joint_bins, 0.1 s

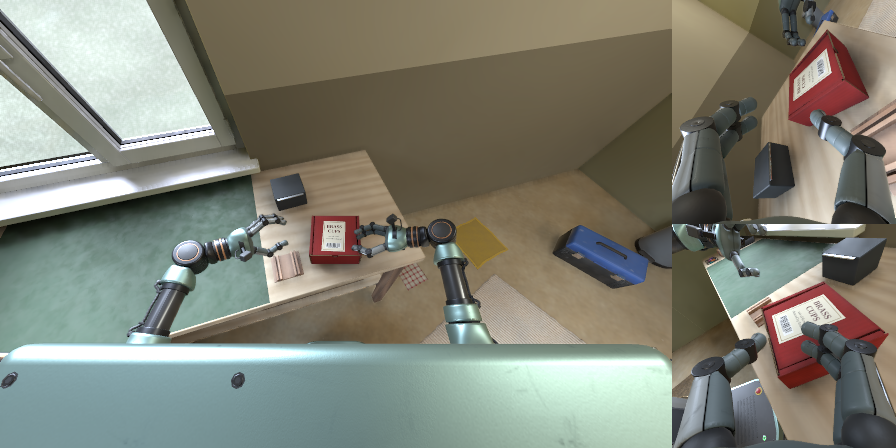R joints 0 8 96 73 -83 23, 455 -65 124, 14 90 -41, 94 -25 -22, 38, tips 0 -29 146, 12 27 147, -12 27 146. L joints -12 26 102 100 -57 -57, 464 168 156, 45 -86 -24, -49 -2 -87, 59, tips 0 39 146, 12 -37 147, -12 -38 146. Torso joints 749. Base. Head 0 57. Camera 129 8 737, 53 0 -85, 0 -100 1

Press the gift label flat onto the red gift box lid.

129 141 128 141 129 129 81 128 128 128 128 128 128 128 128 128 128 128 128 128 128 128 120 128 128 128 128 128 128 128 128 128 128 128 128 128 128 128
